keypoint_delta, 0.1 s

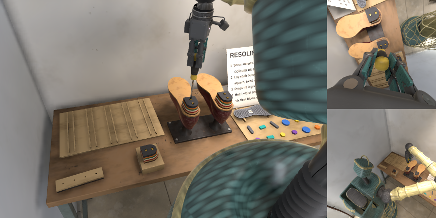R 128 427 730, 0 100 0, -33 0 -94, 31. Base. Camera 822, 2 67 74, 100 -3 0

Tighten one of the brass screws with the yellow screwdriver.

R499502501496500467501501534 B500500500
